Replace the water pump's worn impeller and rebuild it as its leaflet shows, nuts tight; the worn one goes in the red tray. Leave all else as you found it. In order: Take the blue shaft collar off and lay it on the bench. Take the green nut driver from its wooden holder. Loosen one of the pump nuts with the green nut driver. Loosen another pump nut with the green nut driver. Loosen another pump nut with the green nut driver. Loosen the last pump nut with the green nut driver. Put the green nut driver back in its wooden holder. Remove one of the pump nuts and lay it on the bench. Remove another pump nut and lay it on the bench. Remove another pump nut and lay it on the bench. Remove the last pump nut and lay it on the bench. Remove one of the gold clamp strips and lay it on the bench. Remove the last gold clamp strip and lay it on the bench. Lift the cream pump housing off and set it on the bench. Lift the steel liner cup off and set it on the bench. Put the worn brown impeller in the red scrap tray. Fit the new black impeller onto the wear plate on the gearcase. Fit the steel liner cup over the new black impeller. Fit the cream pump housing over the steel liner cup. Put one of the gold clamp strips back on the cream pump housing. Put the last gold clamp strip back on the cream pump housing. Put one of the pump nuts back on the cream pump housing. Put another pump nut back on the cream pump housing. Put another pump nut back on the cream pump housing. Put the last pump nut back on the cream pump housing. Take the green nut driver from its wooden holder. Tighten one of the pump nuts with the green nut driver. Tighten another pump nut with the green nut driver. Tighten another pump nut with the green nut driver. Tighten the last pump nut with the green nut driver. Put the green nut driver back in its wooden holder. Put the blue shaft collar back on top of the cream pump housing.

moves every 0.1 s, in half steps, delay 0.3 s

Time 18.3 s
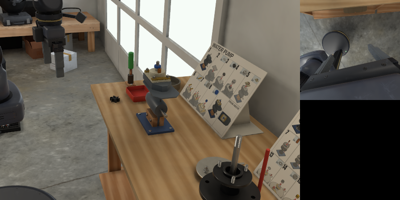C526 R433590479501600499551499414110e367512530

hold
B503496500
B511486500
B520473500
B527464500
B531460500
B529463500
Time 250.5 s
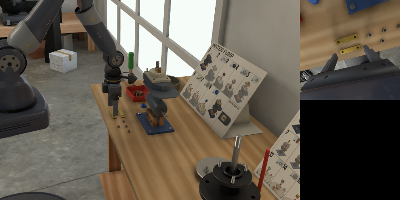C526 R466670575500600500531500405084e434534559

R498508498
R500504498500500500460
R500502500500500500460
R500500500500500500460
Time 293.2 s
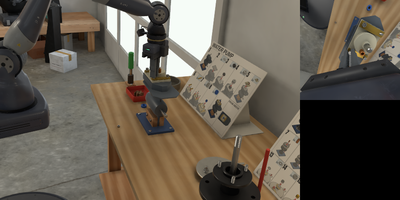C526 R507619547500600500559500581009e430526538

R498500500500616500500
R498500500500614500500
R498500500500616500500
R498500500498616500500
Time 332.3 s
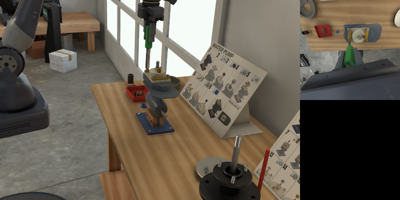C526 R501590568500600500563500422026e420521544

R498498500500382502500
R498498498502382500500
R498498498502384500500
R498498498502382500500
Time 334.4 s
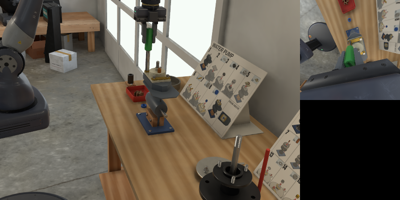C526 R501593568500600500598500520026e420521544

R500498498500614500500
R498498498500616500500
R498498498500614498500
R498498498500614500500
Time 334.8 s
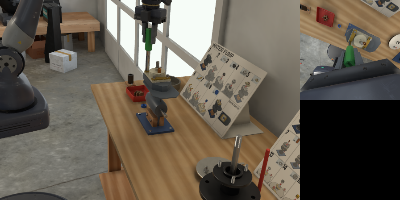C526 R501593568500600500579500439026e421521544

R500498498500612500500
R498498498500616500500
R498498498500616500500
R498498498500616500500
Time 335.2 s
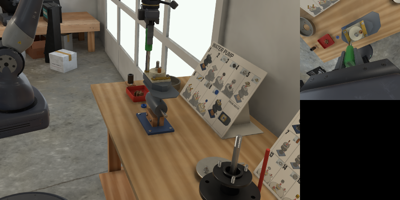C526 R501593567500600500507500400026e421521544

R498498498500614500500
R498498498500614500500
R498498498500616500500
R496498501500614500500
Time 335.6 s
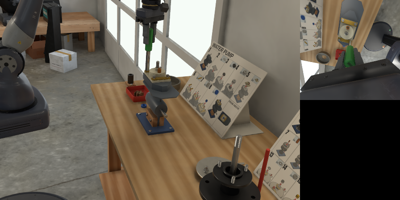C526 R501593567500600500429500430026e421521544

R496498501500602500500
R496498501500594500500
R498498500500582500500
R498498500500570500500
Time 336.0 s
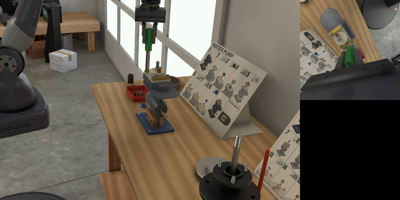C526 R501593567500600500400500506026e420521544

R498498500500564500500
R498498500500556500500
R498498498502534500500
R498498498502514500500
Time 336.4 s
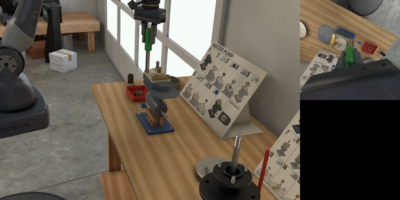C526 R501593567500600500418500558026e420521544

R498498498500508500500
R498498498500508502500
R498498498500508502500
hold
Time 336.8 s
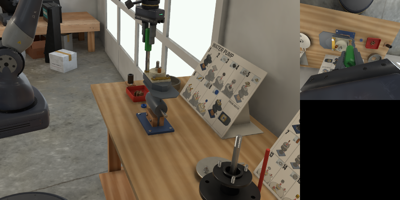C526 R501593567500600500431500572026e420521543

hold
R498498498500506502500
hold
R498498498500500502500
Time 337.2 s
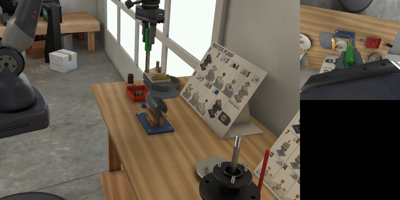C526 R501593567500600500432500573026e420521544

R498498498500490502500
R498494498500488502500
R498486498500492500500
R498480498500482500500
R498480498500456500500
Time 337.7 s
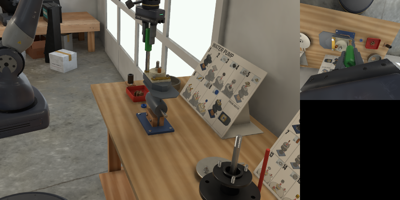C526 R501593567500600500429500571026e420521544

R500482498500426500500
R504480497502404500500
R505476493502390500500
R509474491502386500500
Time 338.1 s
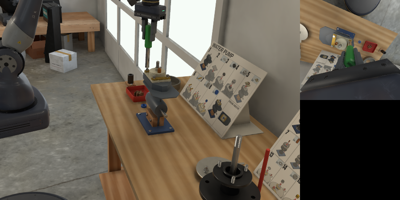C526 R501589567500600500415500552026e420521543

R512470488500386500500
R516470485500388502500
R521474481500388502500
R523478478502388500500
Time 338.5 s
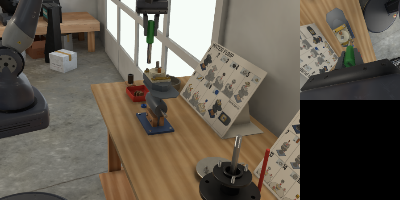C526 R502584566500600500404500474026e420521543

R523484480502386500500
R523488480500386500500
R525494478500388500500
R525498478502388500500
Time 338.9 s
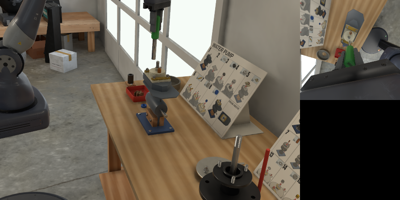C526 R507579562500600500456500410026e424523542

R523504480502388500500
R523510480500388500500
R521516481500386500500
R519522481500384500500
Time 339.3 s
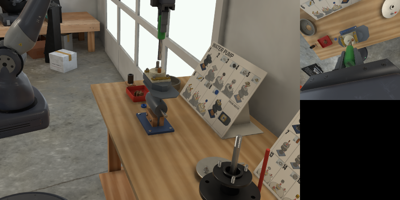C526 R513578558500600500537500407026e429526541

R516522483502386500500
R512524488502386500500
R509522493500388500500
R505520495500386500500
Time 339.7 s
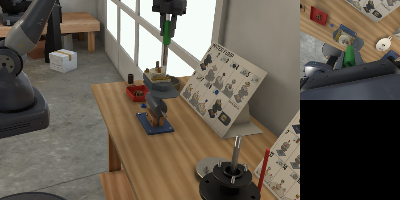C526 R517582554500600500590500456026e434529540

R501518496502398500500
R499516496502414500500
R498508498500444500500
R498502498500474498500
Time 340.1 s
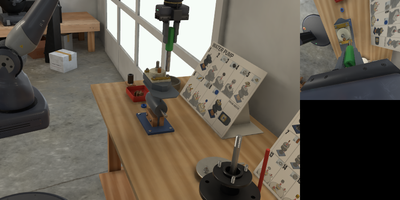C526 R520588552500600500588500548026e436531540

hold
hold
hold
R498500498
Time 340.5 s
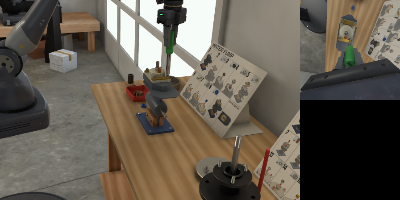C526 R520590552500600500566500575026e436531540

R498504498500500502500
R498508498
R498510498500508500500
R498506498500548500500
R500500500500592500500
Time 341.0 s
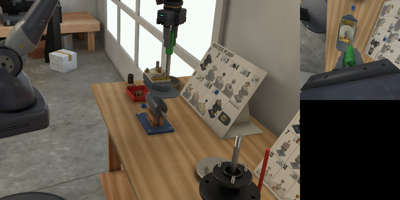C526 R520591552500600500566500575026e436531540

R500498500500612500500
R500498500498616500500
R500498500500616500500
R500498500500616500500
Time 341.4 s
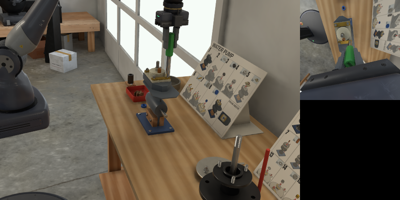C526 R520592552500600500593500538026e436531540

R500498500500616498500
R500498500500616498500
R500498498500618498500
R500498498500616498500
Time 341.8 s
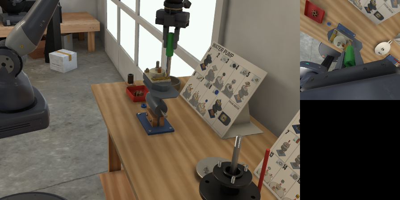C526 R521592552500600500589500454026e437531540

R500498498500616498500
R500498498500618498500
R500498498500618498500
R500498498500616498500
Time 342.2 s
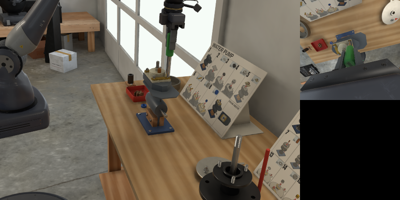C526 R521592551500600500522500402026e437531540

R498498498500616498500
R498498498500618498500
R498498498498618498500
R498498498498616500500
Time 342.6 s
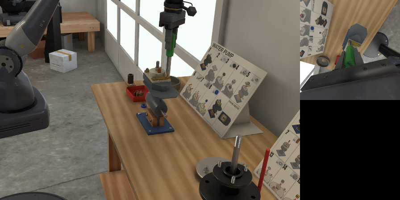C526 R521592551500600500440500420026e437531540

R498498498500616498500
R498498498500616498500
R498498500498616498500
R498498500498616498500
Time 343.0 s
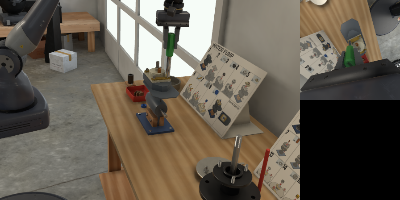C526 R520592551499600500400499495026e437531539

R498498500498618498500
R498496498500610498500
R498490498500564498500
R498484498500510500500
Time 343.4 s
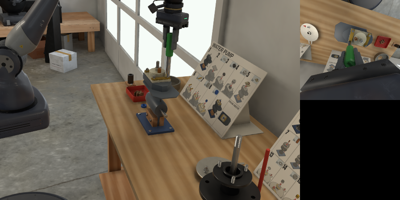C526 R520592551500600500432500574026e436531540

R500486498500450500500
R500494498500406500500
R498498498500386500500
R498498500502382500500
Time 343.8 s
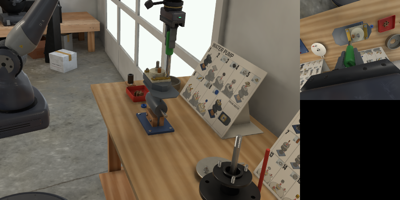C526 R520590551500600500459500591026e436531539

R500496500502382502500
R500498498500382502500
R500498498500384500500
R498498500502382500500
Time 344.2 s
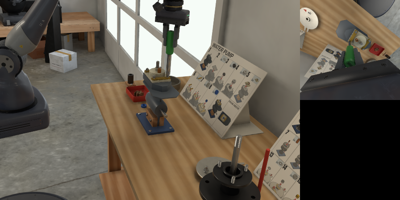C526 R520590551500600500405500530026e436531539

R498498500502382500500
R498498500502382500500
R498496500500382502500
R498498500500384502500
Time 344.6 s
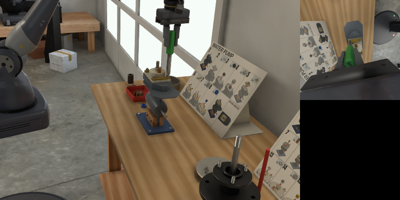C526 R521590551500600500416500446026e436531540

R500498500502384500500
R498498500502384500500
R496498501500382500500
R496498501500382500500
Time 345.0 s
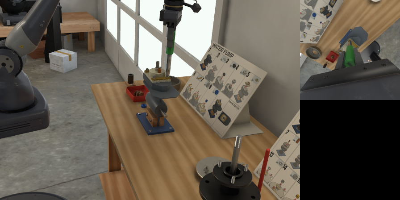C526 R521590552500600500488500401026e437532540

R498496500502382500500
R498498498502384500500
R498498498500382500500
R496498499500382500500
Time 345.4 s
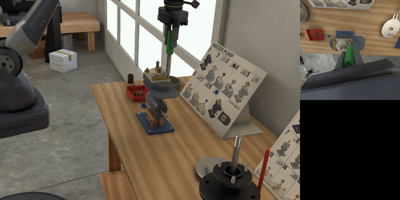C526 R521590552500600500569500427026e437531540

R496498501502382500500
R496498499502382500500
R498498498500384500500
R498498498500390500500
